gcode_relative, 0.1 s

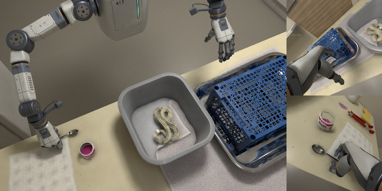R 388 -483 -3, -16 8 -98, 99 -2 -16, 8, tips 17 30 106, 18 62 106, 6 43 74, -10 40 66, -22 39 60. L 400 262 241, 0 0 -100, -100 0 0, 96, tips 15 12 123, 21 -106 124, 4 -106 125, -13 -107 122, -28 -104 102. Camera 859 -278 997, -45 20 -87, 43 90 -1

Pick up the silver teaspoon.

T1 G91 G1 X0.2 Y-0.1 Z2.1 A0.0 B0.0 C0.0 S2.9
T1 M100 (index) 0.0 -1.4 0.2
